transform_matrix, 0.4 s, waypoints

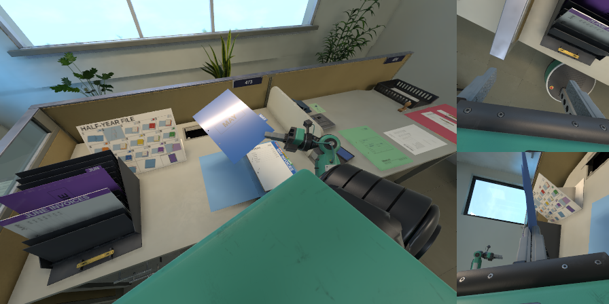R 391 -415 303, 79 61 -5, 20 -33 -92, 0. L 481 538 433, 0 0 -100, 0 -100 0, 110. Base. Head -34 50. Camera 116 -42 719, 53 -36 -77, -56 -83 0
right matrix: 0.582 0.203 0.788 0.391 -0.716 -0.331 0.614 -0.415 0.385 -0.922 -0.047 0.303; gripper: 0.000
left matrix: 1.000 0.001 -0.002 0.481 0.001 -1.000 -0.002 0.538 -0.002 0.002 -1.000 0.433; gripper: 0.110
base: 0.000 0.000 0.000
head: -0.593 0.872

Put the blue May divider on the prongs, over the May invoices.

right matrix: 0.387 -0.008 0.922 0.303 -0.915 -0.125 0.383 -0.529 0.112 -0.992 -0.055 0.237
left matrix: 1.000 0.001 -0.001 0.481 0.001 -1.000 0.000 0.538 -0.001 0.000 -1.000 0.433
